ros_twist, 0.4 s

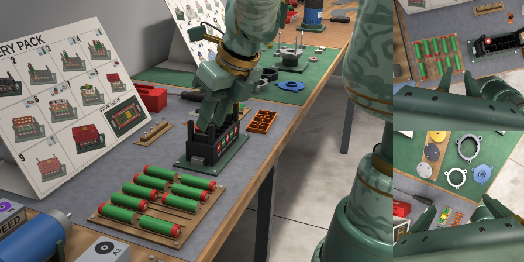R 464 -242 204, 0 0 -100, -71 -71 0, 110. L 290 333 150, 37 -4 -93, -28 -96 -7, 29. Base. Camera -83 947 467, 50 -76 -42, -84 -55 0

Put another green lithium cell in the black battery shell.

right_twist: {linear: {x: 0.000, y: 0.000, z: 0.000}, angular: {x: 0.00, y: 0.00, z: 0.00}}
right_gripper: {position: 0.110}
left_twist: {linear: {x: -0.008, y: -0.006, z: -0.170}, angular: {x: -0.18, y: -0.75, z: 0.75}}
left_gripper: {position: 0.029}
cmd_vel: {linear: {x: 0.000, y: 0.000}, angular: {z: 0.000}}
